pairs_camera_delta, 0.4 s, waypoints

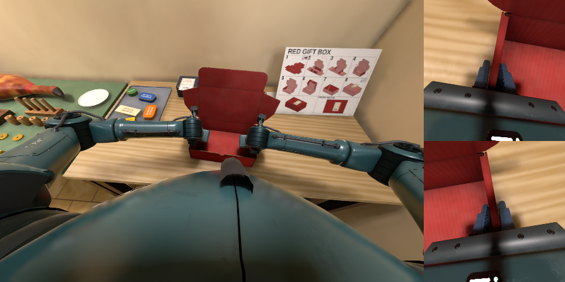R 180 12 621, 22 10 97, 98 3 -22, 20. L -71 -23 646, -5 6 100, 97 23 3, 20. Base. Head 7 55. Camera 534, 0 -58 -81

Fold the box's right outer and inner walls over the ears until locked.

R: position x=+0 y=+0 z=+3 rotation rx=+1.3 ry=+0.8 rz=-0.2 | L: position x=+0 y=+0 z=+3 rotation rx=+1.4 ry=-0.5 rz=-0.1 grip=-1 | base forward=-1 left=+0 turn_left=+0.0 | head pan=-0.2 tilt=-0.2
